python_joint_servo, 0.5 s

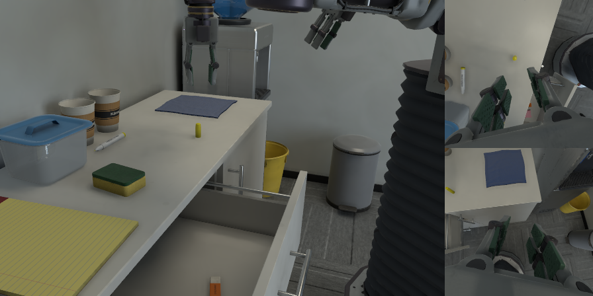R joints 101 14 -91 101 -102 73 -110, 526 150 978, 38 27 -89, 38 -92 -11, 44. L joints 30 95 -30 103 94 -90 -6, 459 572 909, 0 0 -100, -28 -96 0, 44. Torso joints 242. Camera -485 978 1122, 83 -41 -37, -44 -90 2
right.servo_j([1.763, 0.247, -1.589, 1.771, -1.779, 1.273, -1.920])
right.gripper.move(0.044)
left.servo_j([0.526, 1.660, -0.518, 1.791, 1.649, -1.564, -0.106])
left.gripper.move(0.044)
torso.move(0.242)

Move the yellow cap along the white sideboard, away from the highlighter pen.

right.servo_j([1.669, 0.250, -1.700, 1.835, -2.186, 0.967, -1.928])
left.servo_j([0.508, 1.500, -0.514, 1.711, 1.510, -1.563, -0.278])
